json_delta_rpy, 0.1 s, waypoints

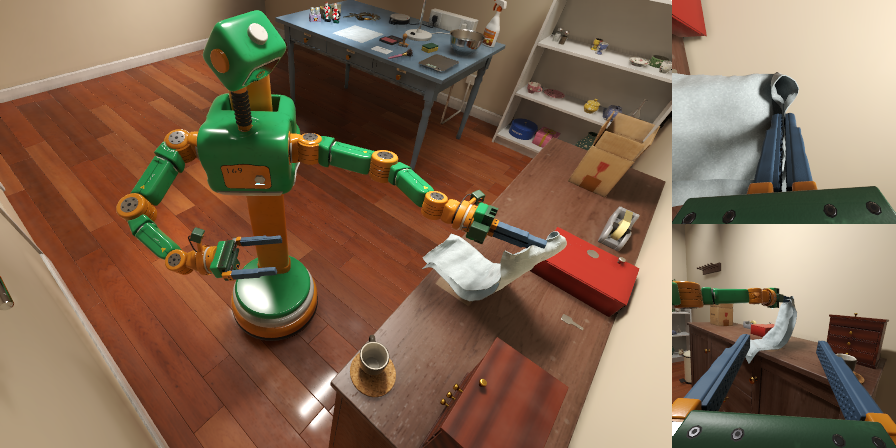R 423 105 940, 6 98 20, 100 -6 0, 80. L 472 663 1034, 58 81 6, -6 -3 100, 3. Camera 908 200 1554, -69 6 -72, 4 100 5

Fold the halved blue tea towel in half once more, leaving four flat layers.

{"right": {"position": {"x": -0.3, "y": -0.6, "z": -0.4}, "rotation": {"roll": -0.7, "pitch": 0.1, "yaw": -0.4}}, "left": {"position": {"x": 2.7, "y": -0.1, "z": 9.3}, "rotation": {"roll": 0.0, "pitch": -0.1, "yaw": -0.5}, "grip": 0.01}}
